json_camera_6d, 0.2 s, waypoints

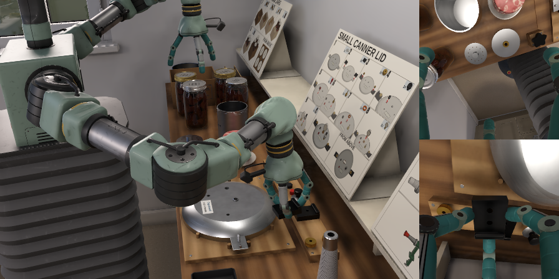R 190 157 1051, 21 87 45, 25 -49 83, 42, tips 0 -29 146, 27 16 146, -23 14 146. L -46 -246 1404, 5 90 43, 29 40 -87, 142, tips 0 82 147, 71 -41 147, -71 -41 147. Base. Camera 673, -5 -90 -43
{"right": {"position": [0.190, 0.157, 1.051], "rotation": [-0.945, 0.067, 0.321, 0.249, -0.492, 0.834], "gripper": 0.042, "thumb": [0.000, -0.029, 0.146], "index": [0.027, 0.016, 0.146], "middle": [-0.023, 0.014, 0.146]}, "left": {"position": [-0.046, -0.246, 1.404], "rotation": [0.957, -0.167, 0.237, 0.286, 0.397, -0.872], "gripper": 0.142, "thumb": [0.000, 0.082, 0.147], "index": [0.071, -0.041, 0.147], "middle": [-0.071, -0.041, 0.147]}, "base": [0.000, 0.000, 0.000]}

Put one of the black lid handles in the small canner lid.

{"right": {"position": [0.130, 0.111, 1.133], "rotation": [-0.955, 0.248, -0.161, -0.257, -0.430, 0.865], "gripper": 0.028, "thumb": [0.000, -0.018, 0.142], "index": [0.010, 0.006, 0.139], "middle": [-0.010, 0.006, 0.140]}, "left": {"position": [-0.045, -0.246, 1.405], "rotation": [0.957, -0.167, 0.237, 0.286, 0.396, -0.873], "gripper": 0.142, "thumb": [0.000, 0.082, 0.147], "index": [0.071, -0.041, 0.147], "middle": [-0.071, -0.041, 0.147]}, "base": [0.000, 0.000, 0.000]}
